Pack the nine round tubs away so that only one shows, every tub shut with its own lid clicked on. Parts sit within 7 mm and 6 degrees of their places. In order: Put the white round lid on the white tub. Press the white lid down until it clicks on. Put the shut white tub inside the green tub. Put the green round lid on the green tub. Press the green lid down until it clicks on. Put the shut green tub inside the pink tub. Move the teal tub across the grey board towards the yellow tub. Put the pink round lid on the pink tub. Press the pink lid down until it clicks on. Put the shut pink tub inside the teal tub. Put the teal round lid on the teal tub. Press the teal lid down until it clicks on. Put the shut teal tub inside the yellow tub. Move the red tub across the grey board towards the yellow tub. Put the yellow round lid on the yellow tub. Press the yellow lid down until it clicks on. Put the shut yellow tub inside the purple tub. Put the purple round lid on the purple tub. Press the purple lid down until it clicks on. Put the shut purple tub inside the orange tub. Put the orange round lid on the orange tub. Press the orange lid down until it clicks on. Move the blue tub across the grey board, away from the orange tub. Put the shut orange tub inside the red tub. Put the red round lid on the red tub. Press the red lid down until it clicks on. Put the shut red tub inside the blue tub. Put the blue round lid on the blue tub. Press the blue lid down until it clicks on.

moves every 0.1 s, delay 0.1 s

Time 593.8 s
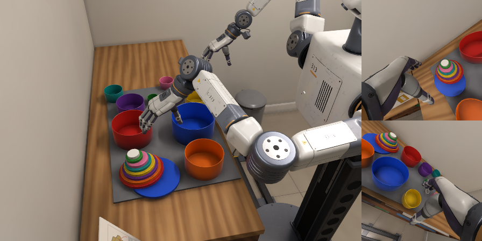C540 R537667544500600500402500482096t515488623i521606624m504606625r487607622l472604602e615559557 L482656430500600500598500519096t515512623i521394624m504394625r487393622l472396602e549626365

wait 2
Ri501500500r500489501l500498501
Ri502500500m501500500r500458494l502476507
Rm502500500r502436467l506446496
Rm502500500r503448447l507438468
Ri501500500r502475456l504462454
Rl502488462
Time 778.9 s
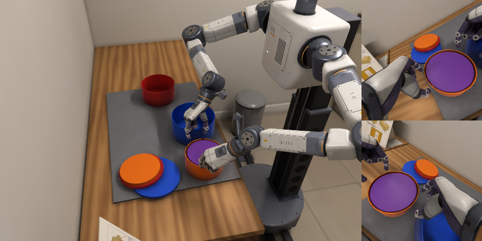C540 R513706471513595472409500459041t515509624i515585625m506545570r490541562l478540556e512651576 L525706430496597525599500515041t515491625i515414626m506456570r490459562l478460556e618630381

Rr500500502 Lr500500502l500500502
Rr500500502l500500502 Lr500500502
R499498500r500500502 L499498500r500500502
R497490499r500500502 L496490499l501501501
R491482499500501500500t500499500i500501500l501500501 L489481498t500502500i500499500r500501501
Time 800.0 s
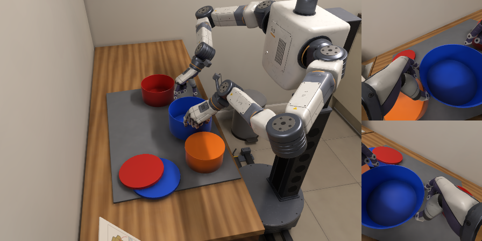C540 R498699525506596472402500478049t508503624i512592625m506544567r490541560l479541554e529644627 L509699483492596528597501525050t511498624i512409625m506456571r490460563l479461557e567639400

R451500503499497500500 L451499513i503503501m500500499
R446500504 L446500514501500500500t505499501i503502501m500500501r500500501
R443500505 L443500514t505497500i503504501e472498528
R443500505499498500500 L442500514501500501500t505495500i503506501m500501500r500499500e471496531
R443500505 L443500514501500501500m500500498r500499498l501500499
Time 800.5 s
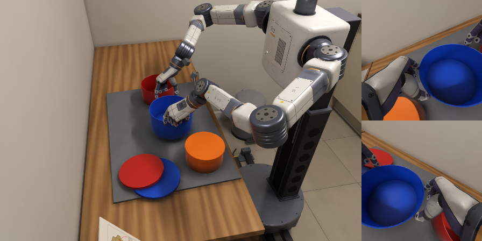C540 R474699529507596472403500476049t509503624i512592625m506544567r490541560l479541554e525641624 L486700486493596528596500527050t510497624i512408625m506456571r490459563l478460556e555638411

R443500504499497500500 L443500515501499501500i503506501
R445500504e485495479 L445500514t505497501i503505501
R448501503e485496477 L448501514i503504501
R454503502499498501500e486500476 L454502513501500501500t505498501i503503501m500500501r500500501
R463505501e489503479 L463505511l500500501
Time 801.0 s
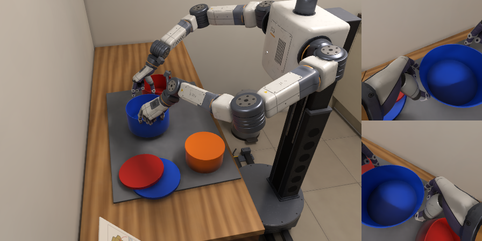C540 R448701533509596473404501474049t510503624i512592625m506544567r490541560l479541554e519640615 L460701490492596528596500528050t510497624i512408625m506456569r490459561l479460555e545639427

R474509499 L473509510t505496501i503506501
R484511498 L483511508t505495501r500500499l500500499
R493511496 L492511507m500500499
R498508499t505504501i503496501r500501500 L499508502l500500499
R499504505t505500500i503499500m500500503r500500502l500500502 L503504494t505499500i503502500m500500501r500500502l500500502
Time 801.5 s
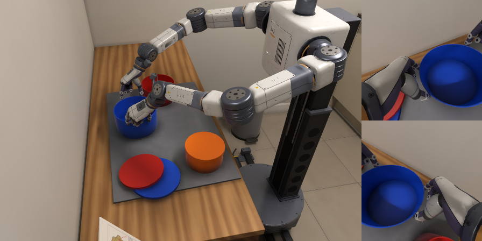C540 R438705534508596473404501473049t510503624i512592625m506544567r490541560l479541554e517642610 L450706492492596528596500529050t511497624i512409625m506456569r490459561l479460555e542642434

R498500510t505497500i503501500m500500506 L504500490t504503500i503498500m500500505l500500502
R498500511t504496500i502503500m500500506l501498504 L503500489500500500500t502504500i501497500
R498500508m500500504r500500502 L501500492i500496500m500500504r500500502l500500502
R499500504r500500502l500499503 Lr500500502
Rt500499500r500500502 L500500498
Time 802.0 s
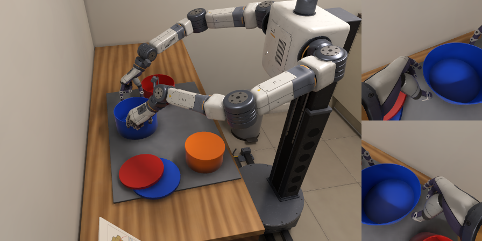C540 R437706538508596472404500472054t515500624i515595625m506543574r490541563l479539558e518643611 L451706488491595528596500529054t515500625i515406625m506456574r490459564l478460558e543643431

Rr500500502 Lr500500502l501500501
Lr500501501
R501498500 L501498500r500501501
R503490498r500500501 L503489498l500501501e500491495
R508481494 L507480495e502485488
R520476485 L519475487
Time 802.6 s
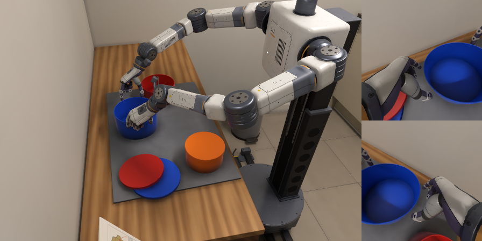C540 R437704537508596472404500472055t515499624i515595625m506543574r490541566l478539559e518641613 L452704488491596528596500529055t515501625i515406625m506456574r490460566l479461559e544640428

R533478475499500500500 L533479478501500500500
R545485466 L543485470
R549492462e501497503 L548492467
R551498460499499499500 L550497466501500500500
R551500461 L550500467e541496456
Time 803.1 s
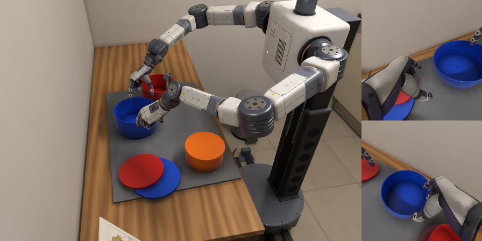C540 R455696524508595471404499472055t515499624i515595625m506543574r490541566l478539559e519639615 L469696476490595529596501529055t515501625i515406625m506456574r490460566l479461560e557636408

R551500461 L550501466501500500500e543497460
R551500461499500500500 L550501467e545495463
R551500461 L550501466501500500500e549495465
R552501460498500500500 L550501467
R551501461 L550502467501500500500
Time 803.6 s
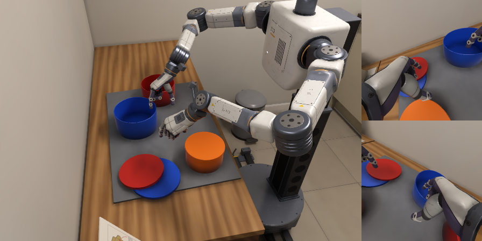C540 R480696506508595470404499472055t515499624i515595625m506543574r490541566l478539559e517644608 L493696460489595530596501529055t515501625i515406625m506456574r490460566l479461560e579634391

R551503461499500499500t500501500i500499500 L550502467501501500500i500501500
R550502461e492515465 L549502466i501500500
R550502462499500499500e493514462 L548502467501500499500i501500500
R545504466e495513463 L543504470501500500500i500499500
R537507472t500499500e498514468 L536506476501500500500
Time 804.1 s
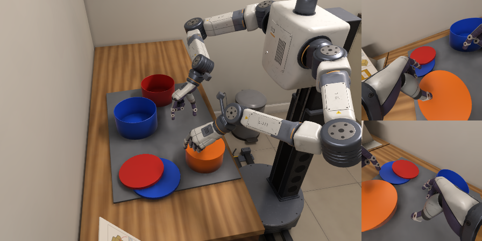C540 R504697488509594468404499472054t515500624i515594625m506543574r490541566l478539559e514652592 L516697445489594532596501529055t515501625i516406625m506456574r490460566l479461560e607631382

R526510480e500513475 L526510483i499500500
R517511487e501511484 L517511489
R508509494 L508508495
hold
hold
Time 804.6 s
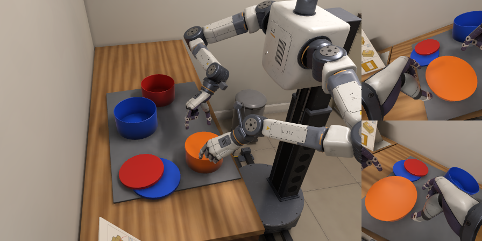C540 R514701480509594467404500472055t515499624i515594625m506543574r490541566l478539559e514656585 L526701439489594532596501529055t515501625i515406625m506456574r490460566l479461560e617630381

hold
hold
R500509499499500500500t500501500 L499509499501500500500t500497500i500503500
R500517498t500505501i500495501m500500499r500500499l501500499 L499518499i500504500m500500499l500500499
R501521498t500503500i500497500m500500501r500499500l501500500 L499521500i500503500m499500500l501500500
R501516498t500504500i500497500m500500499 L499518502t500497500i500504500m500500499
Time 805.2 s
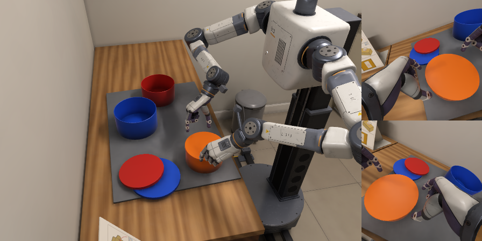C540 R514706480509594467404499472050t515502625i515591626m506543574r490540566l479539559e515659585 L526706439489594533596501529050t515498625i515409625m506456574r490460566l479461559e616632381

R501512498t500506500i500494500m500500497r500500497l500500498 L499513502t500501500i501500500m500500501
R501509497500500501500t500501500i500499500m500501500r499500500l500500501 L500509504t500500499i500499500
R502505492500502501500t500498500i500502500m500500501r500500501l500500501 L498504509500498500500t500501500
R504502486500505500500r500500502e500504482 L496502513500495500500
R505500483500507500500m500500501e501505476 L495500516500493500500
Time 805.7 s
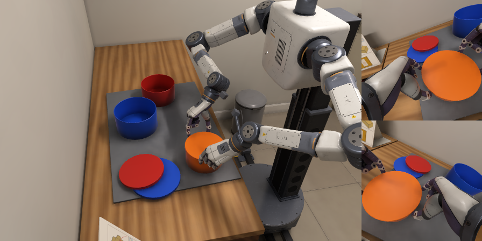C540 R515710477508594467403499475049t512503624i515590626m506544574r490540566l479539560e516662581 L525710442489594533595501531051t513498624i515409625m506456575r490460566l479461560e612635381

R506500482499507500500e502505476 L496500517500493500500t502499500
R505499485499505500500t507505501i501495500m500500499r500500499l500500499 L497499515501495500500i501501500m500500499
R505498489t511509502i502492501m500500497r500500497l500500497 L497498512t510494502i502506501m500500498r500500499l500500499
R504496491l501500497 L497496509t513492502i504510501m500500497r500500497l500500497
R504492491m500500497r500500497 L497492509i504509501m500500497
